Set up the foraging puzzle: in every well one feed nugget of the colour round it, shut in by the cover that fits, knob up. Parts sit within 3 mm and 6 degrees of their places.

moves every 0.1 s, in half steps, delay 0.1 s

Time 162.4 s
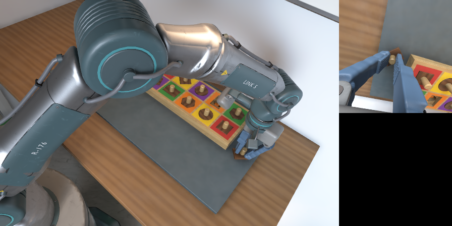C551 R568655346499600500424500565015e488548319

R497466500
R499460498
hold
hold
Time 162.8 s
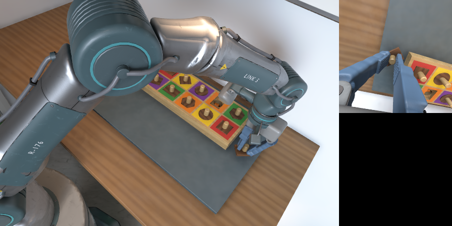C551 R568650345499600500424500565015e486547318

hold
R497496500
R495480504500492500500
R494452511500476500500
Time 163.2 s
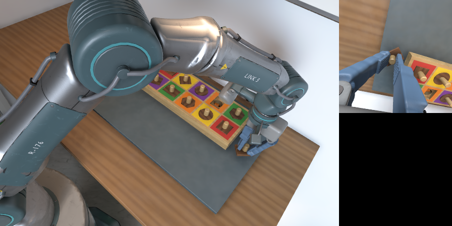C551 R568649346499600500423499564015e486547318

R487436531500466500500
R478436558500462500500
R470452580500462500500
R468470592500462500500
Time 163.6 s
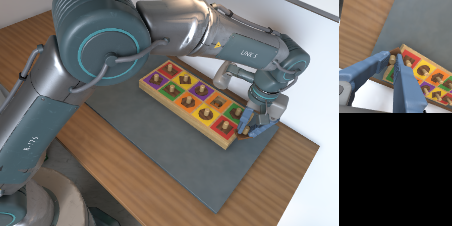C551 R564637357499600500409500540015e481544322

R464484597501462502500
R463492598501462502500
R464504595502462499500
R466520591502462500500
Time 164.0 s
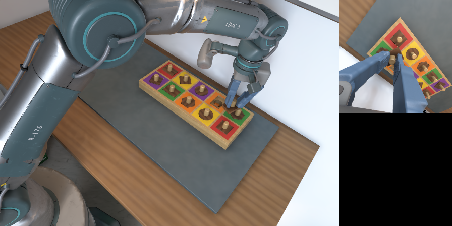C551 R556636379499600499401499512015e479546331

R472536568502464502500
R486552535500470502500
R494544508502480500500
R496520498502490500500
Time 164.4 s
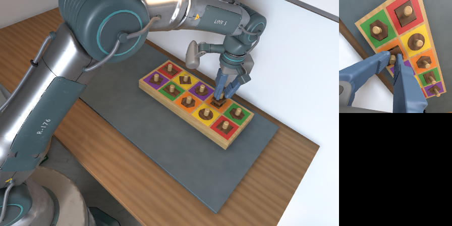C551 R553646388498600499401498490015e480550337

hold
R498496500
hold
hold
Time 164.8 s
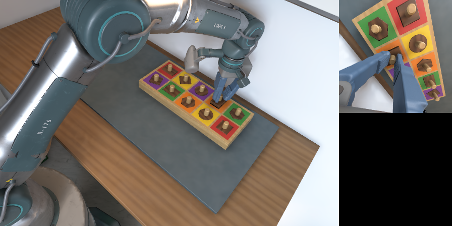C551 R553646388498600499401498488015e480550337

R500498498
R500502498
R498506500
R498508500
hold
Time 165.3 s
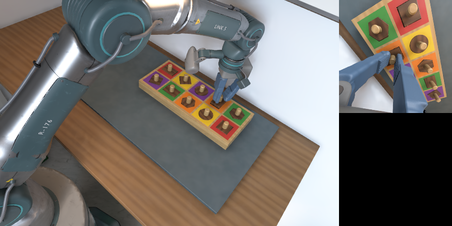C551 R553647388498600500401498489015e481551337

hold
R498496498
R498490498
hold
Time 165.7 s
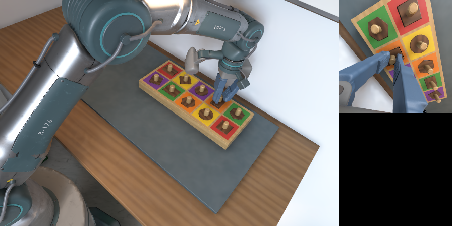C551 R553647388498600500401498489015e481551337

R496492500
hold
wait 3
R496502498
R496508498
